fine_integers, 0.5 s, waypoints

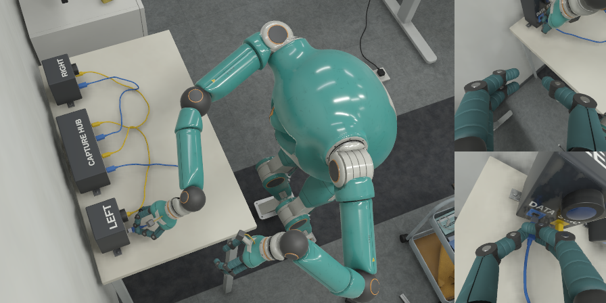R 665 105 44, 69 -17 -71, 21 -88 42, 0, tips 0 -10 145, 12 -4 141, -12 13 147. L 480 318 170, 62 -36 -70, -66 -72 -21, 34, tips 0 26 146, 12 -24 147, -12 -24 147. Base. Camera 696 732 1621, -21 -43 -88, -92 39 3
66486,10483,4429,25886,5056,9886,0,0,-1044,14469,1152,-412,14150,-1151,1315,14704,47964,31787,17022,25813,-11326,11764,3377,0,2638,14576,1151,-2449,14687,-1151,-2449,14687,0,0,0

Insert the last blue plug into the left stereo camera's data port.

68165,10327,4330,25693,4932,9635,0,0,343,13870,1151,-713,13950,-1151,-892,13598,47976,31772,17027,25812,-11330,11768,3413,0,2634,14599,1152,-2486,14695,-1151,-2486,14695,6,-4,1
